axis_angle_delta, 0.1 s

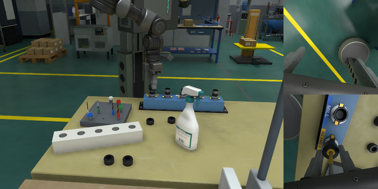R 416 -276 119, 0 0 -100, 97 -25 0, 35. L 375 510 441, 0 0 -100, 0 -100 0, 110. Base. Camera 1182 -933 503, -73 56 -39, 61 79 0

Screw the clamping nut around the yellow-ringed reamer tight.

right position: 0.1 0.1 0.0; rotation: 0.00 0.00 -1.00 29.6; gripper: 2.4
left position: 0.0 0.0 0.0
base: 0.0 0.0 0.0
